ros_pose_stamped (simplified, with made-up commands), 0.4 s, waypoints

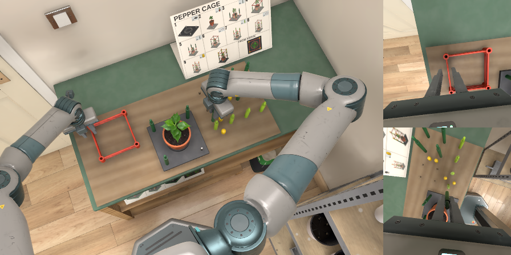R 445 -450 212, 0 0 -100, -100 3 0, 14. L 677 -21 81, 0 0 -100, -15 -99 0, 30. Base. Camera 114 -140 1428, 26 -16 -95, -54 -84 0
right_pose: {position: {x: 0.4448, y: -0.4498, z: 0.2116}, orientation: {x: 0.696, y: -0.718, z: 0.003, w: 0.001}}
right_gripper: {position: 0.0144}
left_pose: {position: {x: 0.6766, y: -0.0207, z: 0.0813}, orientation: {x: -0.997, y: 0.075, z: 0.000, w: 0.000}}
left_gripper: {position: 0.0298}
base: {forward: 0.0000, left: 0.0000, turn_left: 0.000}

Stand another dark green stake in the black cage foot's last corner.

right_pose: {position: {x: 0.4099, y: -0.3951, z: 0.2008}, orientation: {x: 0.574, y: -0.819, z: 0.000, w: -0.001}}
right_gripper: {position: 0.0012}
left_pose: {position: {x: 0.6769, y: -0.0210, z: 0.0806}, orientation: {x: -0.997, y: 0.075, z: 0.000, w: 0.000}}
base: {forward: 0.0000, left: 0.0001, turn_left: 0.000}
